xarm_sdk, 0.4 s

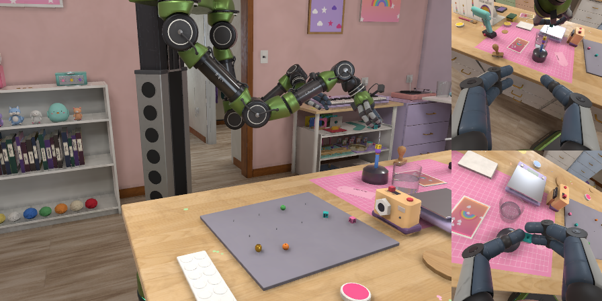R 738 -79 197, 43 -62 -66, -50 -77 40, 3, tips 0 -11 129, 12 6 129, -12 13 131. L 538 137 226, 75 -43 -50, -50 -87 0, 44, tips 0 31 145, 12 -30 146, -12 -30 146. Base. Camera 635 -1369 467, -31 91 -28, 95 32 -2
right.set_servo_cartesian([737.7, -79.0, 197.1, 148.7, -39.9, -12.1])
right.set_gripper_position(23)
right.move_thumb(0.0, -11.2, 129.5)
right.move_index(11.5, 5.9, 128.9)
right.move_middle(-11.5, 12.8, 131.2)
left.set_servo_cartesian([538.1, 137.4, 226.0, 179.8, -60.1, -29.8])
left.set_gripper_position(299)
left.move_thumb(0.0, 31.4, 145.1)
left.move_index(11.5, -30.1, 146.3)
left.move_middle(-11.5, -29.9, 146.4)
base.move(0.0, 0.0, 0.0)

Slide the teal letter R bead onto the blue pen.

right.set_servo_cartesian([749.4, -81.0, 196.5, 148.8, -40.0, -12.1])
right.set_gripper_position(0)
right.move_thumb(0.0, -7.4, 127.4)
right.move_index(11.5, 6.2, 129.2)
right.move_middle(-11.5, 6.6, 128.3)
left.set_servo_cartesian([538.2, 137.5, 226.0, 179.9, -60.1, -29.9])
left.set_gripper_position(298)
left.move_thumb(0.0, 31.5, 145.1)
left.move_index(11.5, -30.5, 146.2)
left.move_middle(-11.5, -30.4, 146.4)
base.move(0.1, 0.1, 0.0)
